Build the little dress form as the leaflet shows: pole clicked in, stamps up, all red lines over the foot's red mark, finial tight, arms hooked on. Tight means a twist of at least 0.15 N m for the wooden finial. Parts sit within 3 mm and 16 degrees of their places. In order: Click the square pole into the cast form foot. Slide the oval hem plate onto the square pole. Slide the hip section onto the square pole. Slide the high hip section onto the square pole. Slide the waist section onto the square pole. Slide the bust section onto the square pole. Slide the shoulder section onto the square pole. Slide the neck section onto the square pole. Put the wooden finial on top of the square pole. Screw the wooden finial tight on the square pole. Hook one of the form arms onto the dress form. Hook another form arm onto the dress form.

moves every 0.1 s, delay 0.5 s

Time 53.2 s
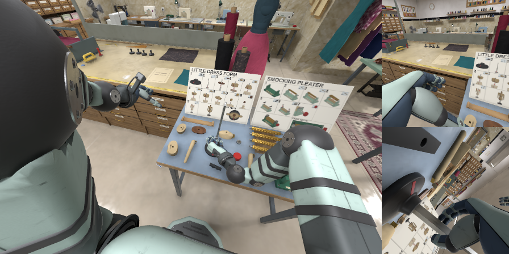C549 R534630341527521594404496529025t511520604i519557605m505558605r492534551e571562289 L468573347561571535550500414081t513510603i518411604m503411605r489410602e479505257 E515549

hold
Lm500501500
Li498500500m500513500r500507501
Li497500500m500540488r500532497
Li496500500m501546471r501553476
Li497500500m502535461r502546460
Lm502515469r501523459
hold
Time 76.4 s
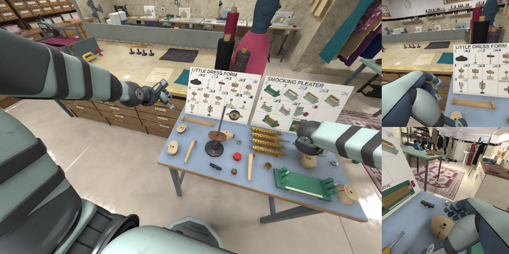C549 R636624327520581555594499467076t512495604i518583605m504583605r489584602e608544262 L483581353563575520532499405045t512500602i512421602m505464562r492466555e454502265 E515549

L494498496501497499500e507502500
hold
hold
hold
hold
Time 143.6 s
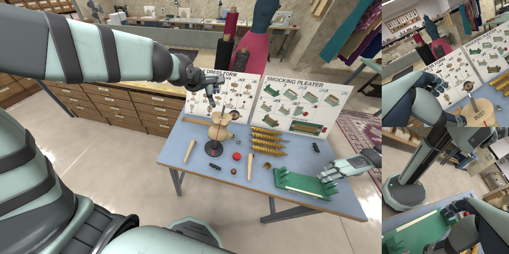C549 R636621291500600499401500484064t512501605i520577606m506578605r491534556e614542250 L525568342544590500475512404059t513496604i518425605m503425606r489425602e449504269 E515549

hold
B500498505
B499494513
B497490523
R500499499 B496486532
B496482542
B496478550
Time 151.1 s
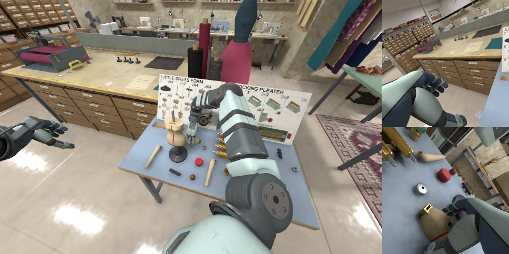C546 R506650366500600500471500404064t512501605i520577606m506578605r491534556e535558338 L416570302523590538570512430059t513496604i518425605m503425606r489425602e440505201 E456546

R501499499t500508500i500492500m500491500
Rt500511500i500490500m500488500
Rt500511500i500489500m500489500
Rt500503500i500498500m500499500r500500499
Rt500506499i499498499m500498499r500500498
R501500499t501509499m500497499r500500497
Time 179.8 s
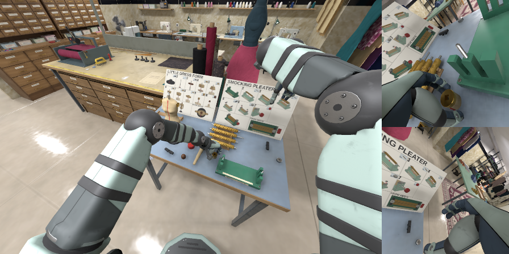C545 R590568357502600498590499544061t512502604i520575605m506576605r491534555e558523279 L535650344508599489418500443043t513488604i520433606m505433605r491466555e475553300 E505544

Lt500496500i500505500m500505500
Lt500497500
Lt501496499i500501499m500501499
Lt501489497i499503498m500503498r500500498
Lt502483495i499507498m500506497
Lt501485496r500500497
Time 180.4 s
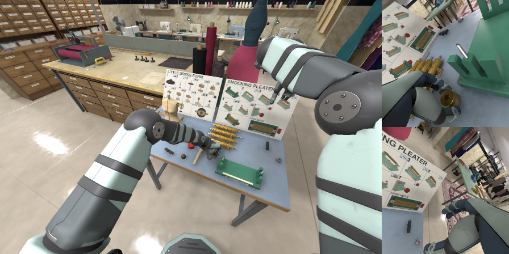C545 R590568357502600498590499544061t512502604i520575605m506576605r491534555e558523279 L535650344508599489418500443027t513480604i520441605m505440605r491466555e475553300 E505544

Li499509498m500507498
Lt501486496r500500498
L499495499r500500498
L499486499r500500498
L498473500
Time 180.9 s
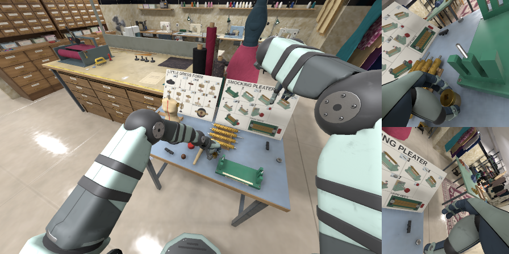C545 R590568357502600498590499544061t512502604i520575605m506576605r491534555e558523279 L535650344508599489418500443023t513478604i520442605m505442604r491466554e475553300 E505544

L495462501r500499498
L491454503500498500500
L487450505500496500500
L483449507500494500500r500499498
L481450508500492500500
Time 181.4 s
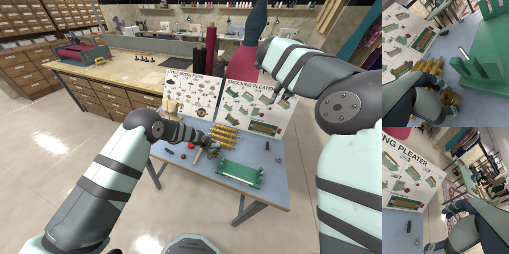C545 R590568357502600498590499544061t512502604i520575605m506576605r491534555e558523279 L535647344508599488418500443022t513478604i520443605m505443605r491466550e475549298 E505544

L480450509500491499500
L480451509499490499500
L479451510499489500500
L477453510500488500500
L476454511500487500500
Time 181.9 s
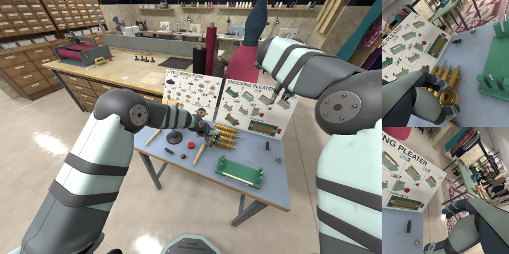C545 R590568357502600498590499544061t512502604i520575605m506576605r491534555e558523279 L530626347508599489421500439022t513478604i520443605m505443605r491465548e470536293 E505544

L475456511500486500500
L474458512500486500500
L472458514500485500500
L471460514500484500500
L470463514500484500500
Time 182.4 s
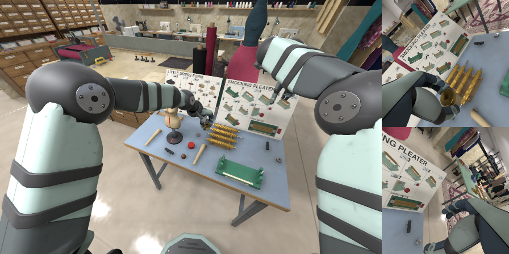C545 R590568357502600498590499544061t512502604i520575605m506576605r491534555e558523279 L520600352511599491434500425022t513478604i520443605m505443605r491465547e462522284 E505544

L469466514500484500500
L469468515500484500500
L468471515500483500500
L467476516500482501500
L466482517500482501500
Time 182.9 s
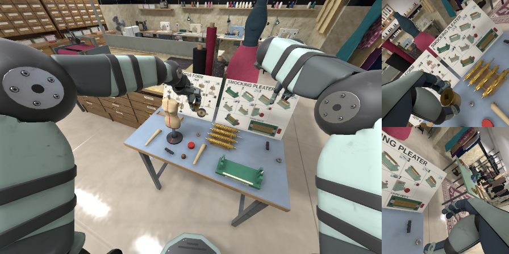C545 R590568357502600498590499544061t512502604i520575605m506576605r491534555e558523279 L506579360513599494457500410022t513478604i520443605m505443605r491465547e457515276 E505544

L465489517500483500500
L464498518500484500500
L463507518501485500500
L469513515501490500500
L478516510500495500500
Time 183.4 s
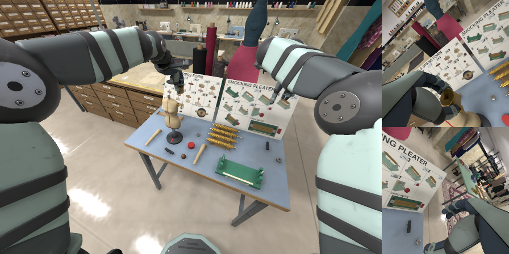C545 R590568357502600498590499544061t512502604i520575605m506576605r491534555e558523279 L489563368514599498486500401022t513478604i520443605m505443605r491465547e456513274 E505544

L489513504
L496506500
L500501498
hold
hold
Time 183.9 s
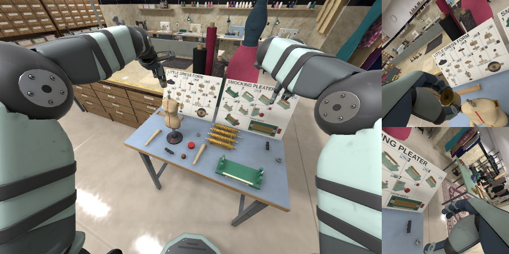C545 R590568357502600498590499544061t512502604i520575605m506576605r491534555e558523279 L471563378514599502513500401022t513478604i520443605m505443605r491465547e454517279 E505544

hold
hold
L501499499
Lt500485496r500499500
hold
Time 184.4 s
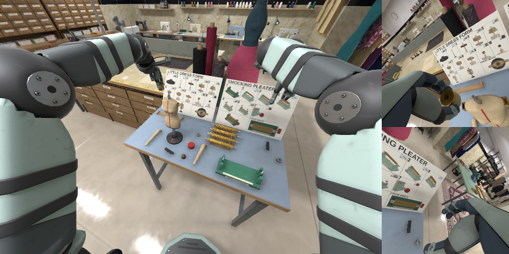C545 R590568357502600498590499544061t512502604i520575605m506576605r491534555e558523279 L468567380514599502514500401022t513478604i520443605m505443605r491465547e453518280 E505544

hold
L507500496502501502500
L515500494503502503500
L519500493503503503500
L517500494502502503500
L512503496
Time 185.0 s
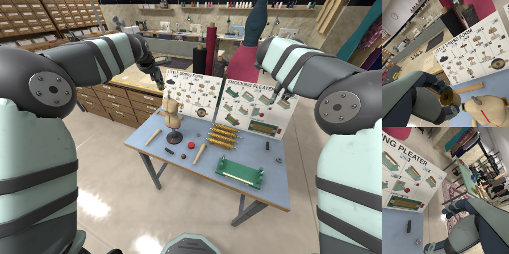C545 R590568357502600498590499544061t512502604i520575605m506576605r491534555e558523279 L469567380514599502514500401022t512478604i520443605m505443605r491464547e453518280 E505544

L506506497
hold
hold
hold
hold
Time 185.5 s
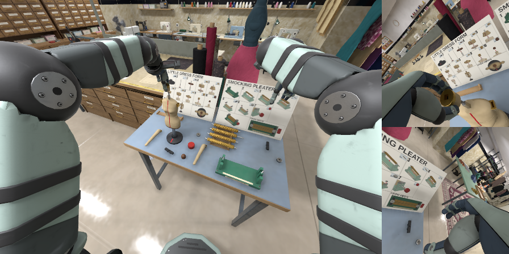C545 R590568357502600499590499544061t512502604i520575605m506576605r491534555e558523279 L476568378509599505510504401022t512478604i520443605m505443605r491464547e457517278 E505544

hold
hold
L500501499
L500503499
L500505499t502485496
L500505499
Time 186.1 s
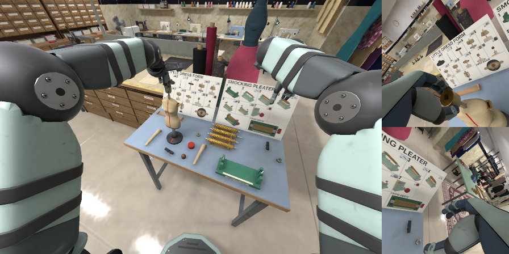C545 R590568357502600498590499544061t512502604i520575605m506576605r491534555e558523279 L477569378509599505510504401022t512478604i520443605m505443605r491464547e458517278 E505544

L499505499
L499504498
L499505498
L500504499
L500505499500501500500
L500505499
